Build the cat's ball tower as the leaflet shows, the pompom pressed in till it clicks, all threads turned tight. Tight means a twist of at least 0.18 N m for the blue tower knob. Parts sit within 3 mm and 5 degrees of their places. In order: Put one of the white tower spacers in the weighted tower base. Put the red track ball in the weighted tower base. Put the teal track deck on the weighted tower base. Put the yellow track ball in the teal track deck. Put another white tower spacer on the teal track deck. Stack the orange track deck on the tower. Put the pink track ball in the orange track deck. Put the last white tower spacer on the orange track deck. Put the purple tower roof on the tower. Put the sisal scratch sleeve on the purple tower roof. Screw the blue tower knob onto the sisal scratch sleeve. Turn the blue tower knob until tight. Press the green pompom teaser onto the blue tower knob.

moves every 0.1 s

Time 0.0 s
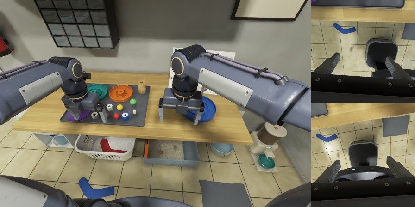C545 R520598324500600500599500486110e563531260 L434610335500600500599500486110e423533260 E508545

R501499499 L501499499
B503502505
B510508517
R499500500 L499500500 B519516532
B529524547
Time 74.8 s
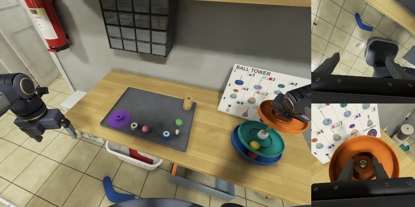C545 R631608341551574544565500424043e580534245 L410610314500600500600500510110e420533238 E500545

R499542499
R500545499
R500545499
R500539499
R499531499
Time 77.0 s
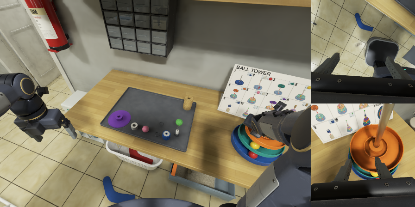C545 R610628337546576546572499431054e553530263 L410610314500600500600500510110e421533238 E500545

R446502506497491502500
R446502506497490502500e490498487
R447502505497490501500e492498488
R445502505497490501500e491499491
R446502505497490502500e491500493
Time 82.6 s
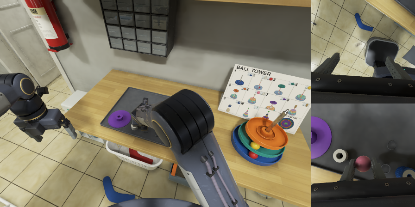C545 R486653362499591542600500502036e511548286 L410610313500600500600500510110e421533238 E500545

R507449498500501500500
R514449497500503500500
R524454495500506500500
R533459493500508500500
R542469491500510500500
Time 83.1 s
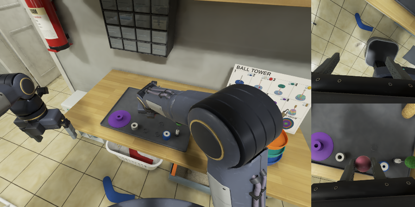C545 R497628359503591542600501492036e525537275 L410610314500600500600500510110e421533238 E500545

R549478489500512500500
R552489489500512500500
R554496489500513499500
R555500488500513499500
R555501487500513500500
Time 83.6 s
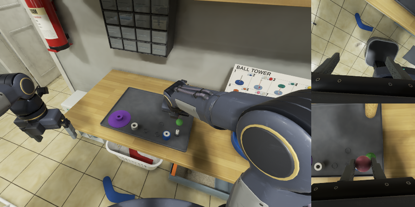C545 R526624353513591540595500469036e539531266 L410610314500600500600500510110e421533238 E500545

R555502487500513500500
R555502488500513499500
R555501488500514499500
R553501488500513500500
R554502487500513500500
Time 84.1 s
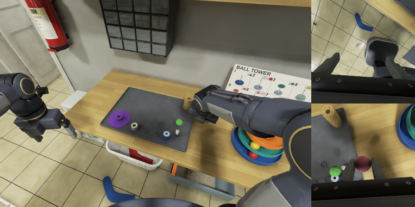C545 R556625347522591536584501446036e550529261 L410610314500600500600500510110e421533238 E500545

R555502487500513500500
R554502487500513499500
R553502488500513499500
R554502488500513500500
R554502488500513500500
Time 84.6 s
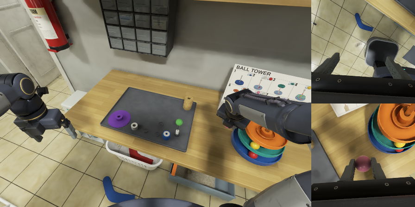C545 R586627340530591529569501427036e559530259 L410610314500600500600500510110e421533238 E500545

R554503487500513500500
R552504487500512499500
R553505487500512499500
R550505488500511500500
R538504491500508500500
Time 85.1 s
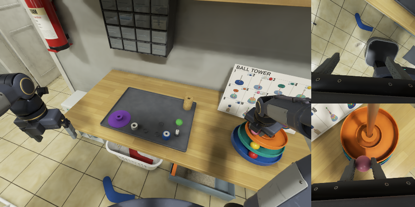C545 R614630334536591521551500414036e564531263 L410610314500600500600500510110e421533238 E500545

R526502494500505499500
R513501496500503499500
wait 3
R500499499
hold
R499499499
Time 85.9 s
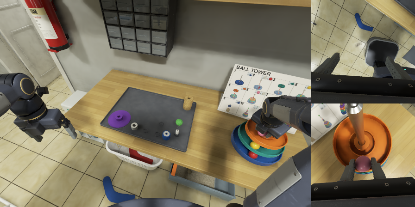C545 R618630333537591520548500412036e565532266 L410610314500600500600500510110e421533238 E500545

hold
hold
hold
R499506499
R499514498
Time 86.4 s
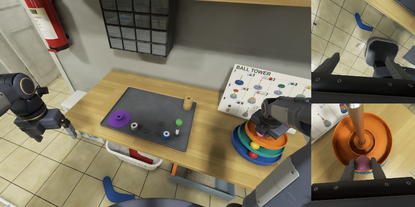C545 R618632333537591520548500412036e564532267 L410610314500600500600500510110e421533238 E500545

R500516498
R500514499501500501514
R500509499
R499503499500500500500
hold
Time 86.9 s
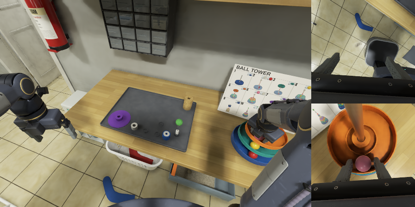C545 R618638333537591520548500412050e564533271 L410610314500600500600500510110e421533238 E500545

R500499499
hold
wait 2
R496490497
R491481495
R478475496501497500500
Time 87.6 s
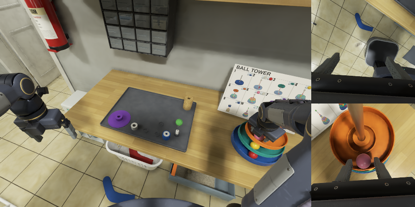C545 R616634332537591520548500412050e564532266 L410610314500600500600500510110e421533238 E500545

R466475498501494499504e511495459
R456484502502491499500e513498467
R450495507503489498500e505499483
R447501510503488498500
R444502511503487499500
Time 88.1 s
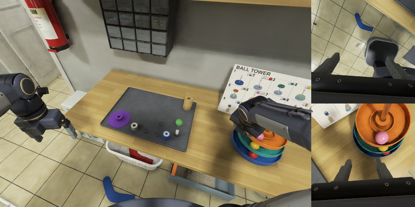C545 R592627335535589530562502422054e566530253 L410610314500600500600500510110e420533238 E500545

R444502510503487499500
R446502509503487498500
R445502510503487499500
R445501510503487499500
R446501510503487499500
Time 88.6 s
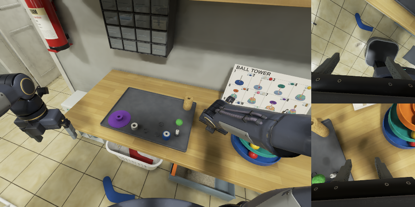C545 R561628341529585543580504440054e552529255 L410610314500600500600500510110e421533238 E500545

R446502509503487499500
R446502510503487499500
R445501510503487499500
R445501510503487499500
R446501509503487499500
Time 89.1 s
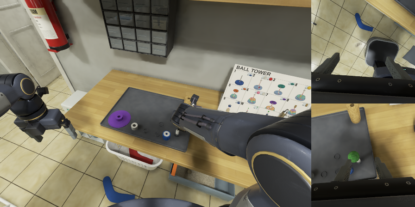C545 R531630347519582554592504461054e536530258 L410610314500600500600500510110e421533238 E500545

R446501509504487499500
R446501509504487499500
R445501509503487499500
R446502509503487499500
R445502509503486499500
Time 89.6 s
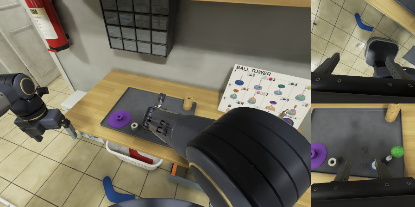C545 R501631352508578562599503485054e520535261 L410610314500600500600500510110e421533238 E500545

R445502509503486499500
R448506510503488499500
R450513512503489499500
R462525514502491499500
R474535514502493500500
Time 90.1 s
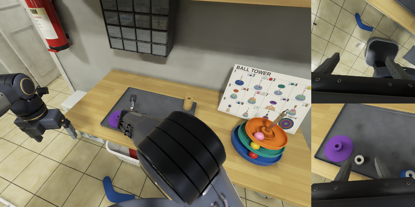C545 R473638359496575566600500507054e505544268 L410610314500600500600500510110e421533238 E500545

R487534512
R497524508
R501513503
hold
hold
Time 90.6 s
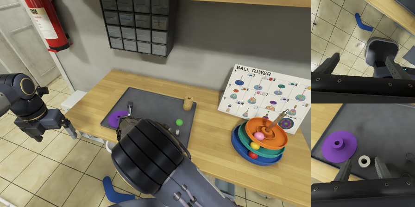C545 R469649363494574567600500510054e496552272 L410610314500600500600500510110e421533238 E500545

R502499500
R502500500
R501506503
R501513506
R501521510
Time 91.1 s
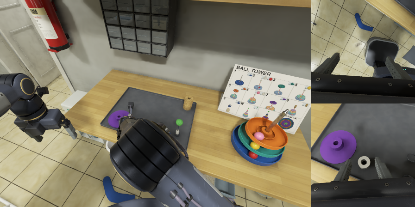C545 R469653365494574567600500510054e494555273 L410610314500600500600500510110e421533238 E500545

R500525512
R500523509
R501517503500499500460
R501509500500499500460
R501504499500500500460
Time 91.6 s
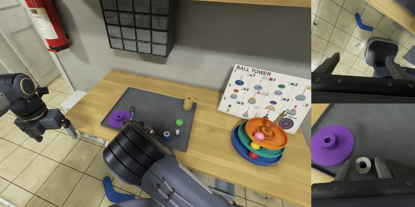C545 R469663369493574566599500510054e488563277 L410610314500600500600500510110e421533238 E500545

hold
R501499499500500500460
R501499499500500500490
R501499499500500500490
R501499499501500500490
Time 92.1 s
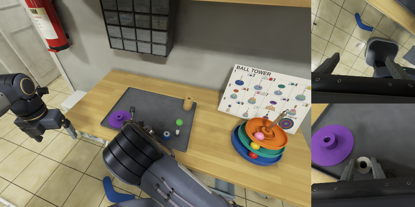C545 R469664369493575566599500510036e488563277 L410610314500600500600500510110e421533238 E500545

hold
hold
hold
hold
R501489499
R501477499
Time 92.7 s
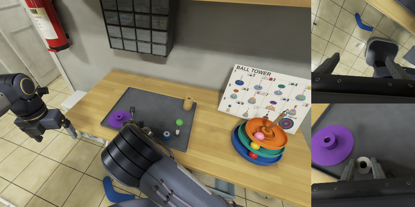C545 R469662369494574567599499510036e488562277 L410610314500600500600500510110e421533238 E500545

R501462499
R503451499
R507448498499501500500e543465502
R513447498498502500500e545468500
R520448497498503500500e544472495
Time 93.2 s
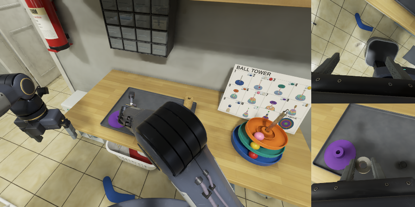C545 R472637368494575566600500509036e507545276 L410610314500600500600500510110e421533238 E500545

R527451494498504500500
R535458492498504500500
R541463492497505500500
R547471491497507500500
R551476490497507500500
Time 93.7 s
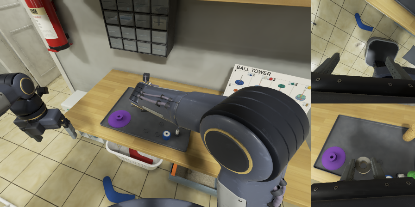C545 R491615364500578563600500500036e530534270 L410610314500600500600500510110e421533238 E500545

R552480489497507500500
R553483489497507500500
R554485489497508499500
R553486489498508500500
R553486489498508500500
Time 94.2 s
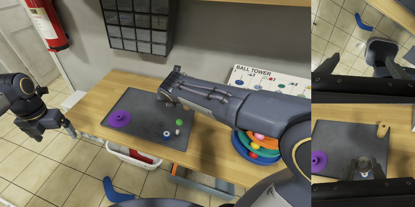C545 R520606359508581558599500487036e551529261 L410610314500600500600500510110e421533238 E500545

R555485488499508500500
R555485489500508500500
R554485490500509499500
R554484491500510499500
R554484491501510499500
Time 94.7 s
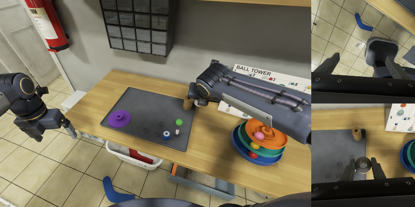C545 R549598353517582555596500471036e571531251 L410610314500600500600500510110e421533238 E500545

R554484491502510499500
R553484492503511499500
R554483492503511498500
R554482492503511498500
R553482493503511498500
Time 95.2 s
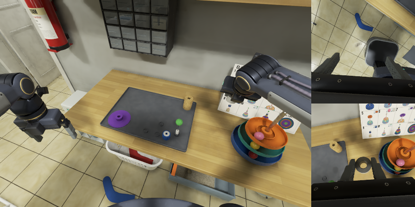C545 R579589349529579554588500453036e585536242 L410610314500600500600500510110e421533238 E500545

R553483493503511498500
R554486492503512498500e512506491
R554491492503512498500e509505493
R555498491502511498500e504503494
R554504491501510499500e500501496
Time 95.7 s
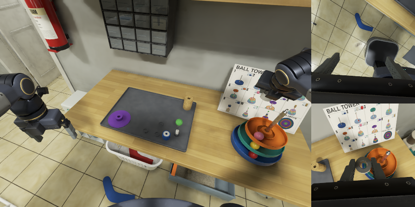C545 R609584345543575550576500435036e590539237 L410610314500600500600500510110e420533238 E500545

R552512491501510499500e497498500
R546517491500509499500e493496504
R535516492500507499500
R523512495501505500500
R511506497
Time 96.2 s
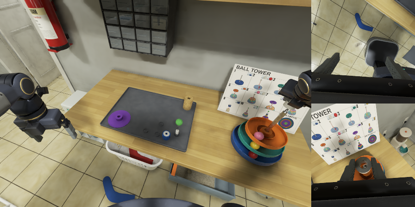C545 R631591341551574544565500424036e586538239 L410610314500600500600500510110e420533238 E500545

hold
hold
hold
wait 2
R499500500
hold
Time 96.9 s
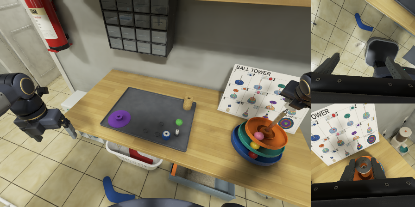C545 R632592341551574544565501424036e586537239 L410610314500600500600500510110e420533238 E500545

hold
hold
R498506498
R498514497
R499518498
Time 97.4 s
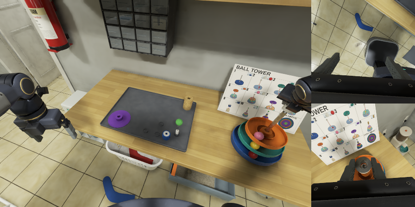C545 R632596340551574544565500424036e586537240 L410610314500600500600500510110e420533238 E500545

R499522499
R499530499
R498538499
R498544499
R499546499
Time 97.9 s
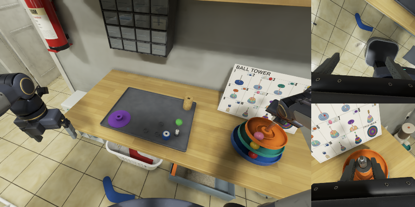C545 R631616341551574544565500424036e573532252 L410610314500600500600500510110e420533238 E500545

R499543499
R499537498
R499524498
R499515499500500500516
R499507499
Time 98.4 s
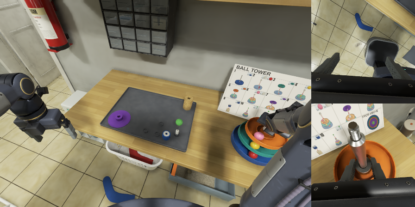C545 R632631341551574544565500424035e564533272 L410610314500600500600500510110e420533238 E500545

hold
R499500498
hold
hold
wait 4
R501499499
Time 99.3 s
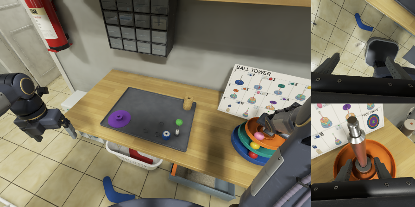C545 R631631340551574544565500424052e564534273 L410610314500600500600500510110e421533238 E500545

hold
hold
hold
R495491494
R488484490
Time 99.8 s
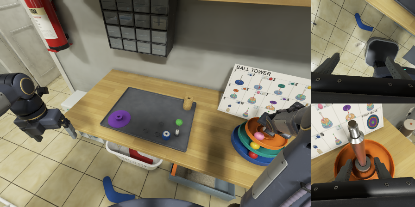C545 R630629339551574544565500424052e563533270 L410610314500600500600500510110e420533238 E500545

R479482490500498500500
R473484493500497500500
R467486496500497500510
R458493502499494500500
R449499509500492500500
